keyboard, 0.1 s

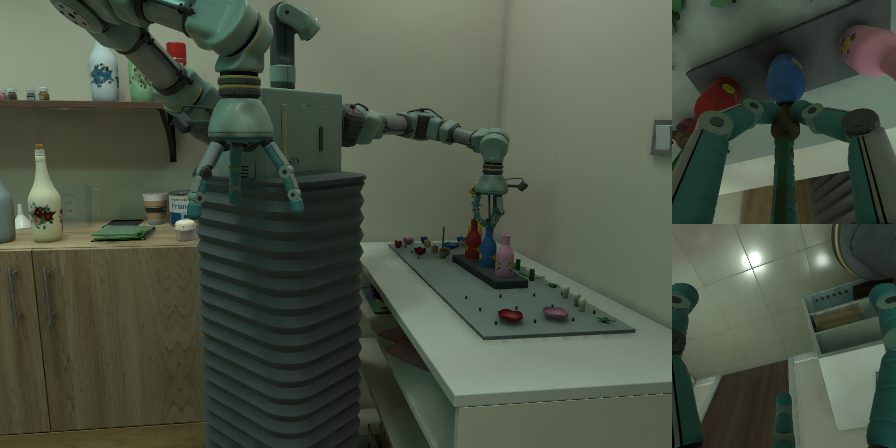R -135 110 738, 0 100 0, 65 0 76, 142, tips 0 -82 147, 71 41 147, -71 41 147. L 468 282 1525, 0 100 0, 33 0 -94, 10, tips 0 15 145, 10 -6 145, -11 -6 145. Base. Camera 451, 0 19 98, 100 -1 0

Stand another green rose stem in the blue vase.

L> f1 s1
